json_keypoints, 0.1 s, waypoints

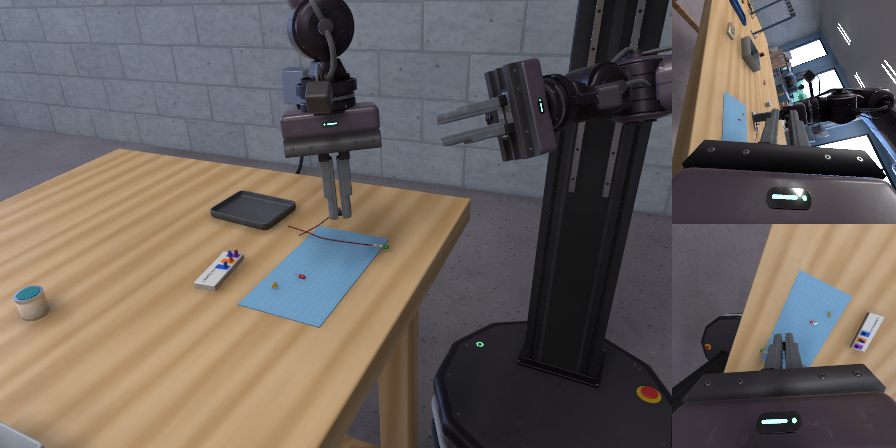R 468 -236 97, 11 11 -99, 53 -85 -3, 4. L 393 -123 186, 80 -61 -3, -22 -34 91, 14. Camera 964 68 390, -74 -47 -48, -50 86 -7
{"right": {"points": [454.2, -249.4, 215.2, 461.2, -225.7, 97.1, 474.2, -246.3, 96.3]}, "left": {"points": [297.6, -49.9, 189.4, 389.2, -128.3, 201.4, 396.8, -116.8, 170.2]}}

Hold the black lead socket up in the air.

{"right": {"points": [453.1, -242.2, 221.6, 462.3, -217.9, 104.0, 473.6, -234.5, 103.2]}, "left": {"points": [297.9, -49.5, 189.4, 389.7, -127.8, 201.1, 397.1, -116.4, 169.8]}}
